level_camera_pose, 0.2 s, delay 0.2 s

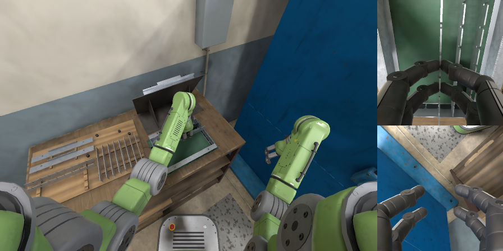R 417 654 286, 0 100 0, -97 0 22, 40, tips 18 -28 146, 18 28 147, -18 28 147, -18 -28 147. L -19 672 432, -1 100 -1, -49 0 87, 0, tips 19 5 145, 18 -6 145, -18 -6 145, -18 5 145. Base. Head 0 53. Camera 760, 0 80 60, 100 0 0
R604663322500600500403500522040t500500500i500500500m500500500r500500500 L495668358499600499451500587000t500500500i500500500m500500500r500500500 B500500500 E500500

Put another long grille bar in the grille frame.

R604663321500600500403500522040 L495669358500600500451500587000t500473481i500539470m500539470r500461470
